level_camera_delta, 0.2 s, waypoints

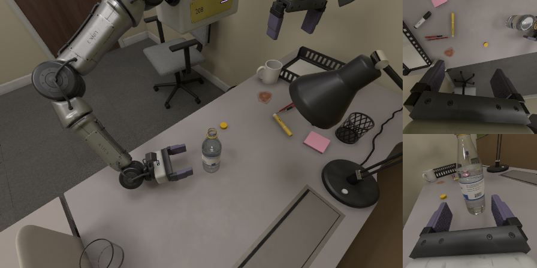R -68 550 302, 96 0 29, 29 0 -96, 81. L 223 232 502, -2 100 -3, -95 -3 -30, 94. Camera 633, -2 80 59, 100 3 0

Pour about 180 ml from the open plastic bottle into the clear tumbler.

R514497501500500500500 L500500500
